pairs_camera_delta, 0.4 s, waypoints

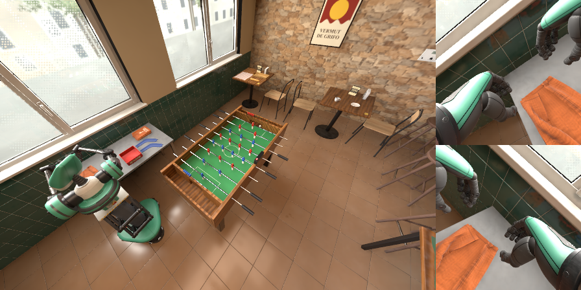R -1571 169 1662, 0 75 66, -94 -23 27, 34, tips 14 23 124, 21 71 125, 4 71 125, -12 72 122, -27 74 109. L -1652 274 1579, 14 59 80, 72 49 -49, 34, tips 15 -22 124, 21 -72 126, 4 -71 125, -13 -72 121, -28 -74 109. Base. Camera 1436, -6 -67 -74

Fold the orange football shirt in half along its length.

R: position x=+5 y=+71 z=+79 rotation rx=+0.1 ry=+0.0 rz=+0.0 grip=+1 thumb thumb_x=+0 thumb_y=+0 thumb_z=+0 index index_x=+0 index_y=+1 index_z=+0 middle middle_x=+0 middle_y=+0 middle_z=+0 ring ring_x=+0 ring_y=+0 ring_z=+0 little little_x=+0 little_y=+0 little_z=+0 | L: position x=+6 y=+70 z=+79 rotation rx=-0.3 ry=+0.3 rz=-0.2 grip=+1 thumb thumb_x=+0 thumb_y=+0 thumb_z=+0 index index_x=+0 index_y=+0 index_z=+0 middle middle_x=+0 middle_y=+0 middle_z=+0 little little_x=+0 little_y=-1 little_z=+0 | base forward=+0 left=+0 turn_left=+0.0
